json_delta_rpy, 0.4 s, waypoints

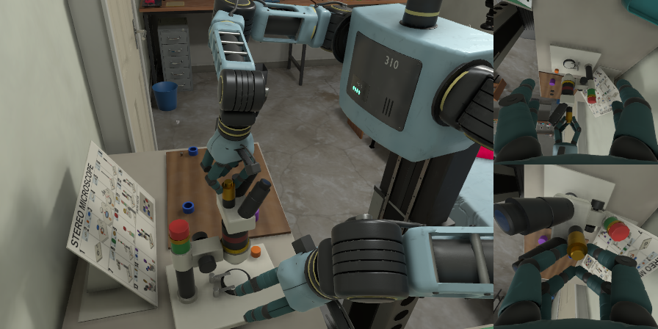R 448 -3 342, 8 -22 -97, 98 18 4, 20, tips 18 -16 130, 19 20 131, -19 4 128, -19 -6 128. L 443 275 347, 6 -54 -84, 99 12 0, 112, tips 19 66 131, 19 -66 131, -19 -66 131, -19 66 131. Base. Camera 623 567 811, -29 -75 -59, -93 36 1

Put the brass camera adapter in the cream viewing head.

{"right": {"position": {"x": 0.7, "y": 0.5, "z": 16.4}, "rotation": {"roll": 0.0, "pitch": -0.1, "yaw": 0.0}, "grip": 0.37, "thumb": {"thumb_x": 0.0, "thumb_y": -11.8, "thumb_z": 0.3}, "index": {"index_x": 0.0, "index_y": 11.1, "index_z": -0.2}, "middle": {"middle_x": 0.0, "middle_y": 17.5, "middle_z": 2.0}, "ring": {"ring_x": 0.0, "ring_y": -16.2, "ring_z": 2.0}}, "left": {"position": {"x": 0.2, "y": 0.1, "z": 0.0}}, "base": {"forward": -0.2, "left": -0.1, "turn_left": 0.0}}
